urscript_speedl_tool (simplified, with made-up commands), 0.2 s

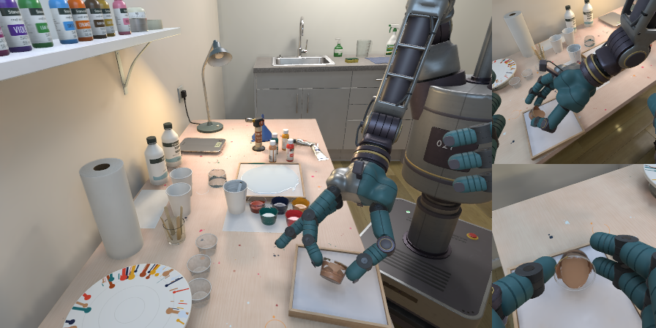R 174 477 458, -45 58 -68, -84 0 55, 48, tips 0 -39 232, 37 33 234, 0 38 235, -37 139 224. L 400 233 491, -77 40 50, 60 16 79, 202, tips 0 120 232, 37 -117 234, 0 -117 234, -37 -117 234. Camera 571, -2 46 89, 100 4 0

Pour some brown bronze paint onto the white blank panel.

right: speedl(in_tool([-0.004, 0.001, -0.014, -0.04, 0.47, 0.00]), a=5)
right: rq_move(213)
right: set_thumb([0.000, 0.000, 0.000])
right: set_index([0.000, 0.000, 0.000])
right: set_middle([0.000, 0.000, 0.000])
right: set_ring([0.000, 0.000, 0.000])
left: speedl(in_tool([0.000, 0.000, -0.001, 0.00, 0.00, 0.00]), a=5)
left: rq_move(0)
left: set_thumb([0.000, 0.000, 0.000])
left: set_index([0.000, 0.000, 0.000])
left: set_middle([0.000, 0.000, 0.000])
left: set_ring([0.000, 0.000, 0.000])
